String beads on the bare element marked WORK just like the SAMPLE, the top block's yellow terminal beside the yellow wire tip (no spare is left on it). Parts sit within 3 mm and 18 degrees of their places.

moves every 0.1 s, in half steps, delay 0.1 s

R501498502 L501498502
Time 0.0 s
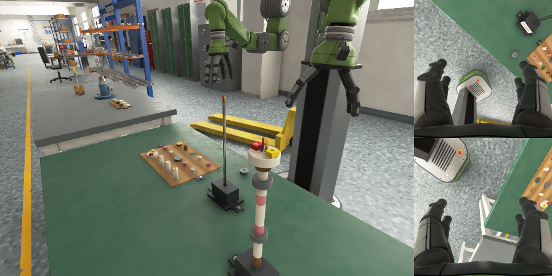C524 R515546505503599489447492415126t518426647i518574647m482574647r482426647e564516560 L572546393487599493405490528126t518574647i518426647m482426647r482574647e607518461

B502503500
B507512500
R501500502 B513525500
B519536500
B524544501
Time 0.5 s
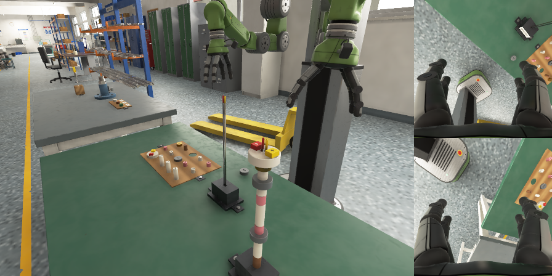C524 R513546499503599488447491415126t518426647i518574647m482574647r482426647e563516554 L570545387487599492405490529126t518574647i518426647m482426647r482574647e606518455

B527550501
B528553500
L501498504 B528551500
B525547501
B522541501
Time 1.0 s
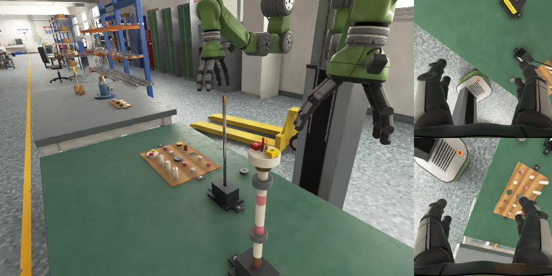C524 R507546466503599489447492415126t518426647i518574647m482574647r482426647e557516525 L564547354487599493405490528126t518574647i518426647m482426647r482574647e600518426

B517531500
B511520500
hold
hold
hold
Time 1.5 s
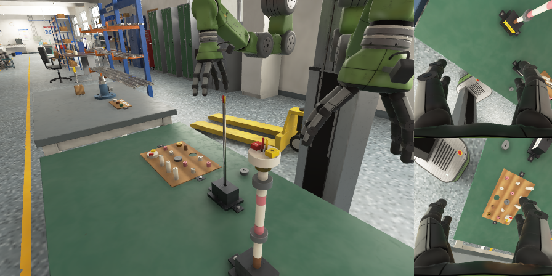C524 R505546453503599489448492415126t518426647i518574647m482574647r482426647e555516509 L562547340487599493405490528126t518574647i518426647m482426647r482574647e597518410

hold
hold
hold
hold
hold
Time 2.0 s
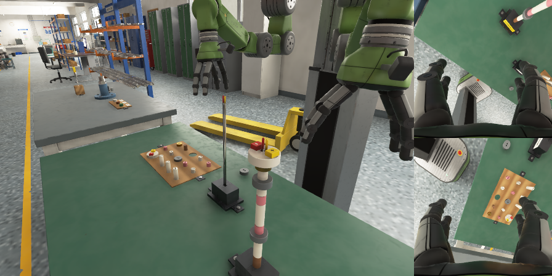C524 R505546453503599489448492415126t518426647i518574647m482574647r482426647e554516509 L562547341487599493405490528126t518574647i518426647m482426647r482574647e597518410

hold
hold
hold
R498500501
R495504504501500502500
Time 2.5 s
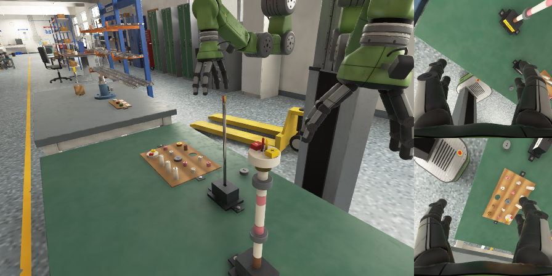C524 R505546454503599489448492415126t518426647i518574647m482574647r482426647e554516509 L562546342487599493405490528126t518574647i518426647m482426647r482574647e597518410

R492510509502498506500
R488514513504498507500
R482518518505498509500
R476522521505498512500e502516506
R470528523507496515500e505516509
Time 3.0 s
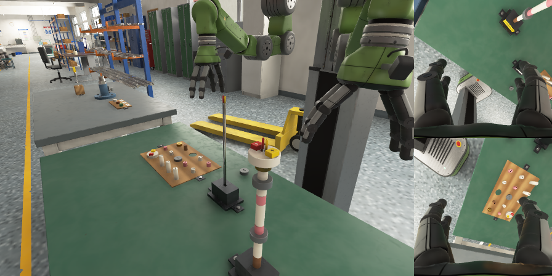C524 R501550456497600492449492414126t518426647i518574647m482574647r482426647e554518509 L562546341487599493405490528126t518574647i518426647m482426647r482574647e597518410

R467532526507496518500
R461534528507496520500
R457534529507494523500
R454534532506494526500e513530515
R451536532505494527500
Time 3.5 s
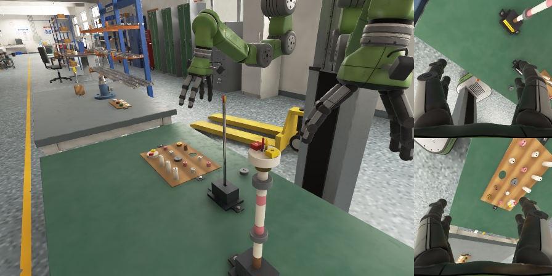C524 R489559463480598498455489411126t518426647i518574647m482574647r482426647e556526511 L562546341487599493405490528126t518574647i518426647m482426647r482574647e597518410

R449534530505494530500
R448532529505492533500
R450528527501492536500
R451524526498492538500
R454518523497490539500
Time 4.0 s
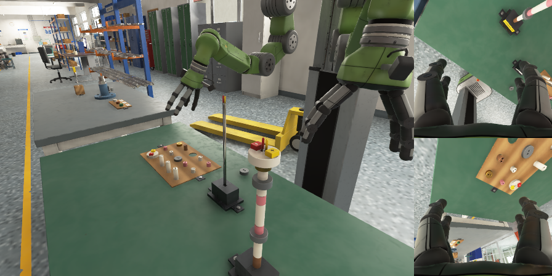C524 R474567471453588499466481408126t518426647i518574647m482574647r482426647e560535517 L562546341487599493405490528126t518574647i518426647m482426647r482574647e597518410

R459510519495490541500
R465504517492490543500
R472496513488488544500
R478486511488486544500
R482482507491486545500
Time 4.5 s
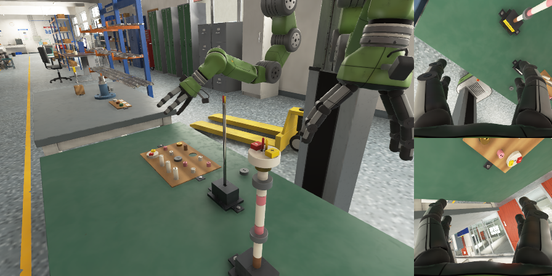C524 R464569474427567490483467407126t518426647i518574647m482574647r482426647e570545525 L562546341487599493405490528126t518574647i518426647m482426647r482574647e597518410

R487482500495484546500
R489486491501480547500
R493492480505478546500
R501496467509474545500
R512494456513468546500
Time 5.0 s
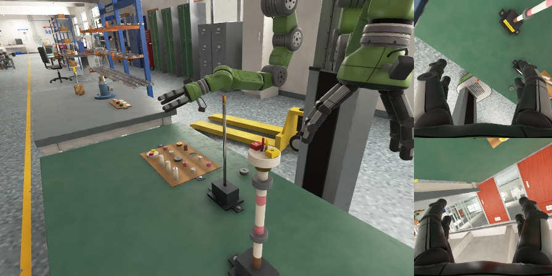C524 R459564471408529473517465408126t518426647i518574647m482574647r482426647e579551532 L562546341487599493405490528126t518574647i518426647m482426647r482574647e597518410

R520478449520462551500
R522448442529460562500
R519414436544460579500
R521392435556464594500
R529386436566470604500
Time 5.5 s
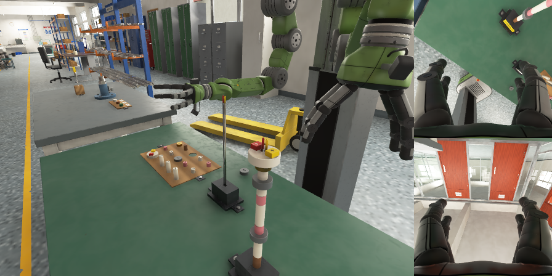C524 R464549454418490444555516418126t518426647i518574647m482574647r482426647e580553533 L562546341487599493405490528126t518574647i518426647m482426647r482574647e597518410

R538398436568474607500
R544422441568478607500
R550450447567480606500
R550474454564480603500
R545498464562480597500
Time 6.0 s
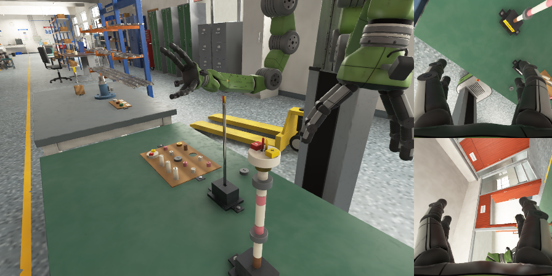C524 R477528437456472415509593465126t518426647i518574647m482574647r482426647e572553528 L562546341487599493405490528126t518574647i518426647m482426647r482574647e597518410

R536516474560480591500
R527532485558482587500
R517542496556482581500
R508548506555480574500
R500550516550480565500
